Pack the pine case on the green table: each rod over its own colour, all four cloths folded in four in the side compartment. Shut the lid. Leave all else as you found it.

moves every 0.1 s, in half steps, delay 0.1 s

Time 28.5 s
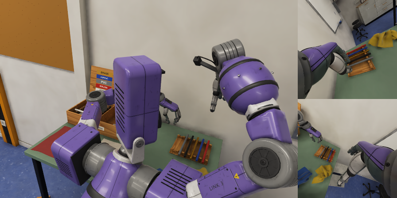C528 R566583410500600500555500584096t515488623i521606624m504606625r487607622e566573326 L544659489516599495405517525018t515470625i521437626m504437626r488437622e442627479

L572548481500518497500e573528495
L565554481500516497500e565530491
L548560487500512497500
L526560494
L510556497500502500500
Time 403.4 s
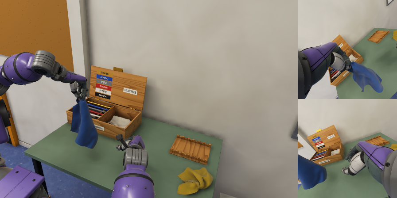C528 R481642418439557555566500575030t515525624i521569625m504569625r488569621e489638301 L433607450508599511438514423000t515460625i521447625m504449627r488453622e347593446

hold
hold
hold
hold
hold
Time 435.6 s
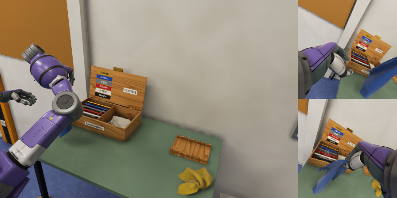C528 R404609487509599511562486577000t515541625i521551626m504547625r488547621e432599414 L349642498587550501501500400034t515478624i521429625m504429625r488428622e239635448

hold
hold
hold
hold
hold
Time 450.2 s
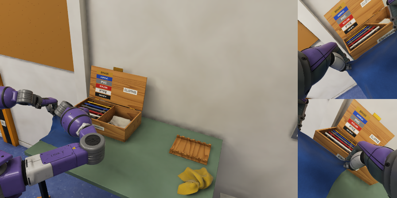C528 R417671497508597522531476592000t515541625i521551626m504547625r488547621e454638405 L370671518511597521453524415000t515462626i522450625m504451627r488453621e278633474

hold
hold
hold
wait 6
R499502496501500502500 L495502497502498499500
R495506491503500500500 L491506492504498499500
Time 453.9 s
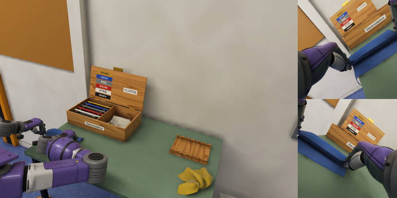C528 R405691475514590541529456585000t515541625i521551626m504547625r488547621e457654396 L358691496521590539457544421000t515463626i522450625m504451627r488453621e263648467

R496500495502498499500t501507497i500496498m500501499r499504501 L499500493500502500500t501490496i499503499m500501498r499496501
R496500495t500496499i500507500m500511500r499514501 Lt501501498i500491501m500490500r499486501
Rt500489499i500512500m500513500r500516500 Lt500508499i499485501m500485499r500484500
Rt500488500i499515500m500517501r501511500 Lt500510499i499485500m500486499r501489500
Ri500512499m500510500r501508499 Lt500509500i500488499m500491499r501492499
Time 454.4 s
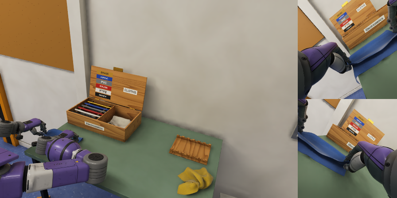C528 R404691475514590542529456585008t515535624i521558626m504558625r487560622e457654396 L358691495521590538457544421010t515466624i521442627m504440626r487439622e262648467

Ri500505500r500504500 Lt500504500i500495499m500497500
Rt500499500
Lr500499500
Ri500499500
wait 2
R497498497t500498500i500502500m500502500r500502500 L499496496t500501500i500498500m500498500r500498500
R495494491 L495494491
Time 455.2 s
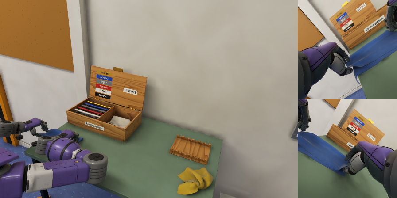C528 R404691475514590542528456585023t515528624i521565626m504566625r487566622e457654396 L358691495521590538457544421023t515472624i521434626m504435625r488434621e262648467

R493490485 L494490487
R493488482499502498500 L492488483t500501500
R493486482497502500500 L491486482
R495482484t500498500i500502500m500502500r500502500 L490484485500502500500t500503500i500498500m500498500r500498500
R499470483494498502500 L486470488500510500500t500505500i500495500m500495500r500495500
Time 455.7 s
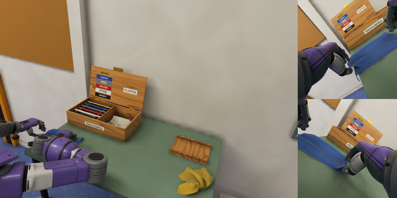C528 R403688471514590541529456585026t515526624i521567626m504567625r487568622e457653396 L356688491521590538457544421026t515474624i521432626m504433625r488432621e261647466

R505458483490494503500e513462487 L479458493500520500500t500502500i500498500m500498500r500498500
R507454487490492503500e516456482 L477462500503526497500t500506500i500494500m500494500r500494500
R514460492490492503500 L479476509505530496500t500509500i500492500m500491500r500492500
R517472496488492502500 L483488517503532495500
R519476498491492502500 L485494520502534493500
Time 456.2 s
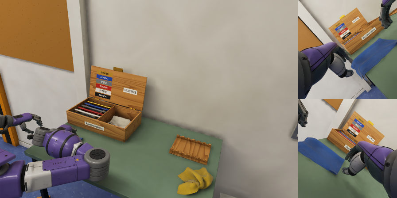C528 R405678467510593534525464590030t515524624i521569626m504569625r487570622e460645392 L351680491530589535442546433044t515482624i521423626m504423626r488423621e248641458

R520478499491492502500 L485498520502534493500
R519480498491492502500 L485500520503534495500
R517480499493490501500 L485502520503534495500
R517482499494492502500 L488502517502532493500
R516484500494494502500 L490502513502526493500e497474500
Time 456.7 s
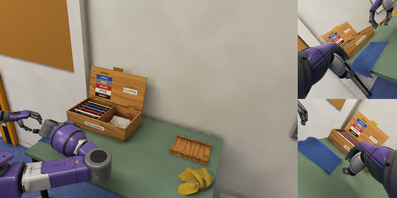C528 R409673466506596528518472594030t515524624i521569626m504569625r487570622e463640385 L348680496544586525426551456050t515486624i521421626m504420625r488421621e239639449

R513488500496496501500e501492492 L494498515504518492500e505464506
R510490500496496501500e504490489 L499494518505514491500
R512490498496494501500e504488486 L494500515503516495500e515446516
R514486499493492501500 L487506513502524496500e516458513
R517482499493492501500 L484514513501532494500t500503500i500497500m500497500r500497500e521482519
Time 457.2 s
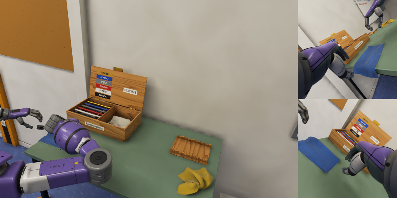C528 R413670466504597523513476596030t515524624i521569626m504569625r487570622e464637381 L347679500554581520424558471050t515486624i521421626m504420625r488421621e241629450

R517482499494492502500 L488518514500534490500t500504500i500496500m500496500r500496500e522504524
R516486500494492502500 L494518515500530484500r500496500e521522526
R513486500494492499500 L496520514501528482500e524530530
R510488500494492499500e499496496 L494524512499526480500e528536529
R513490500496494501500e499492493 L496526511498526478500e531544529
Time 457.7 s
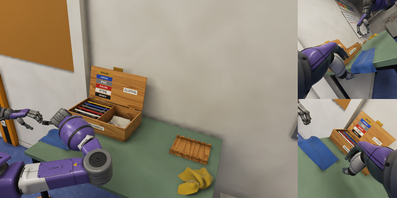C528 R416665465502598518506482598030t515524624i521569626m504569625r487570622e465634378 L345684503568574503427568493057t515489624i521417626m504417625r488416621e247631456

R513488500496494501500 L500528510498524478500
R512488498496492501500 L500530510498522478500
R512486498496492501500 L500528510498524476500
R513488500494492499500 L500530510497524477500
R511490501494492499500 L502530512498524478500
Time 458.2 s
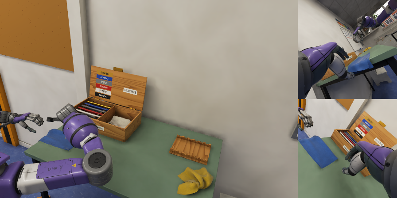C528 R420662465500599513499487599030t515524624i521569626m504569625r487570622e465632376 L345691505580558485443582507058t515490624i521417626m504417625r488416621e259642465

R511490501494494499500 L502530512498524478500
R510490500496494501500 L502528509498522478500
R510492500496494501500 L501522507499518483500
R507494499 L501514504498512488500
L501506502499506496500
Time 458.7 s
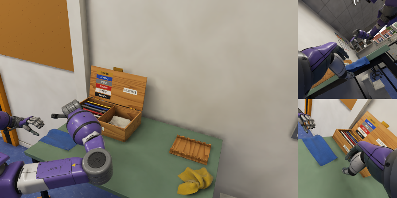C528 R423660465499600509493491599030t515524624i521569626m504569625r487570622e465631376 L345697507585542468461591515058t515490624i521417626m504417625r488416621e279659471

hold
L500500500
hold
L503500500
L509504498
L518508493499502498500
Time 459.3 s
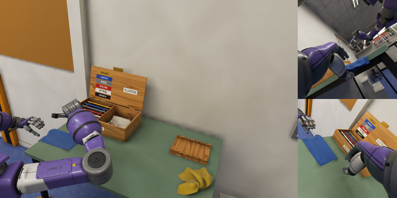C528 R423659465500600509493491599030t515524624i521569626m504569625r487570622e465631376 L345697507585541466462591516058t515490624i521417626m504417625r488416621e283662471

L527512489499504498500
L533514486500504500500
L534512485498504501500
L533508486
L531504488
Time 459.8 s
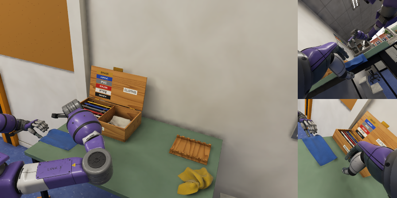C528 R423660465500600509493491599030t515524624i521569626m504569625r487570622e465631376 L353701503584541463463591516058t515490624i521417626m504417625r488416621e287664471

L527502489
L527500489
L525500490
L521502491
L515502493
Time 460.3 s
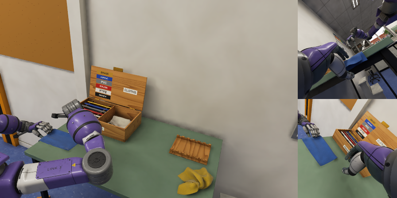C528 R423660465500600509493491599030t515524624i521569626m504569625r487570622e465631376 L360701500584541463463591516058t515490624i521417626m504417625r488416621e288663472

hold
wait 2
L500500500
L503500497
L507498497
L509498495502500499500e504492505
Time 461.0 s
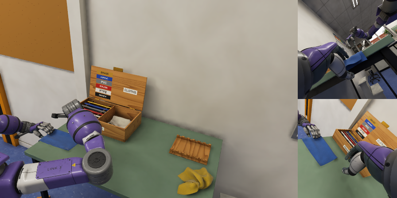C528 R423660465499600509493491599030t515524624i521569626m504569625r487570622e465631376 L362701499584541463463591516058t515490624i521417626m504417625r488416621e288663472

L511500494
L511500494
L509496495
L507492497
L506490498
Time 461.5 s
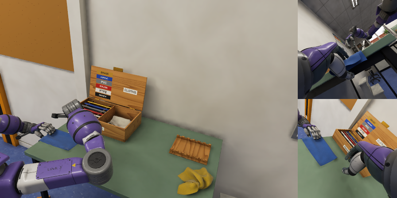C528 R423659465500600509493491599030t515524624i521569626m504569625r487570622e465631376 L365701498584540463463591516058t515490624i521417626m504417625r488416621e289662472

L503490497
L500490500
L495492504
L491494505
L490494503
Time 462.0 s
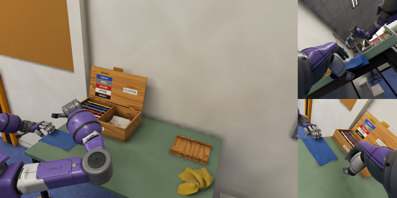C528 R423659465499600509493491599030t515524624i521569626m504569625r487570622e465631376 L365698498584540463463591516058t515490624i521417626m504417625r488416621e287660473

L490494503
L491496505
L493494503
L496490501
L498488501
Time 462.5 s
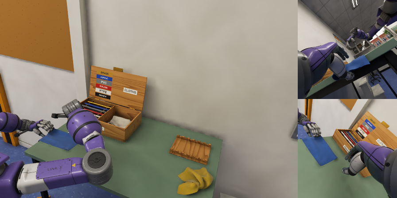C528 R423660465499600509493491599030t515524624i521569626m504569625r487570622e465631376 L363697499584540463463591516058t515490624i521417626m504417625r488416621e286659473

L500490500
L500490500
L500488500
L500488500
L500490500
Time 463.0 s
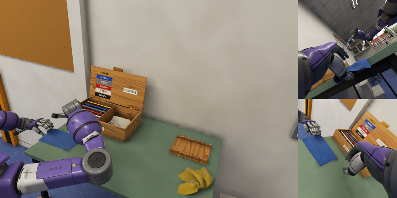C528 R423660465499600509493491599030t515524624i521569626m504569625r487570622e465631376 L362694499584540463463591516058t515490624i521417626m504417625r488416621e284657473

L500492500
L500492500
hold
hold
hold
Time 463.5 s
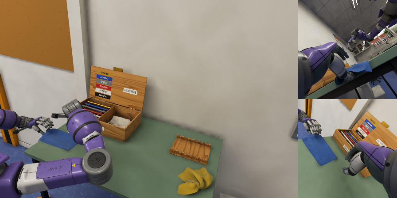C528 R423659465499600509493491599030t515524624i521569626m504569625r487570622e465631376 L362692499584540463463591516058t515490624i521417626m504417625r488416621e283655473

L500502500t500497500m500501500r500505500
L498506501t501492500i500503500m500502500r500506500
L498506501t500496500i500504500m500505500r500504500
L498504501t500496500i500503500m500502500r500503500
L498504501t500499500m500502500
L498504501t500496500i500505500m500505500r500505500
